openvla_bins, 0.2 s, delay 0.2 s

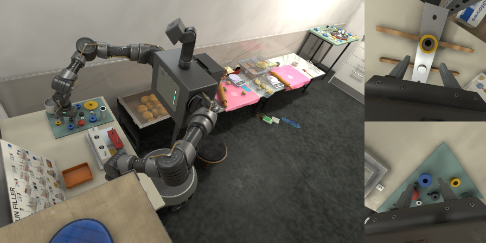R -670 7 1318, -17 69 71, -98 -8 -16, 59. L -302 365 1058, -17 69 71, -68 44 -59, 72. Base. Camera 1118, 17 -69 -71

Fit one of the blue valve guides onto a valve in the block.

127 133 133 128 128 128 136 128 128 128 128 128 128 166 128 128 128
